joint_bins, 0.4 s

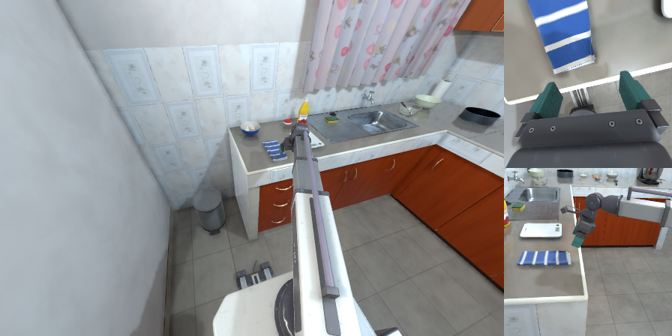R joints 26 140 141 8 -69 -22, 732 -302 971, 37 -4 -93, -9 -100 0, 94. Torso joints 671. Camera 35 145 1558, 71 -22 -67, -30 -95 0

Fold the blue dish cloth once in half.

128 129 129 127 125 129 255 152
